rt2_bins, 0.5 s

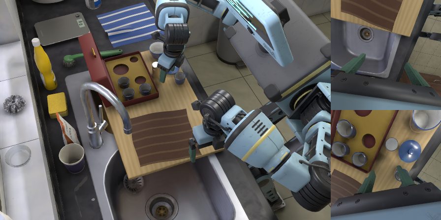R 452 -165 84, 12 -13 -98, -76 -65 0, 60. L 456 248 150, -1 0 -100, -100 -1 1, 110. Base. Camera 784 821 1141, -20 -60 -77, -95 33 -1

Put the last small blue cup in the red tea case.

0 89 123 129 128 128 128 116 128 128 128 128 128 128 0 128 128 128
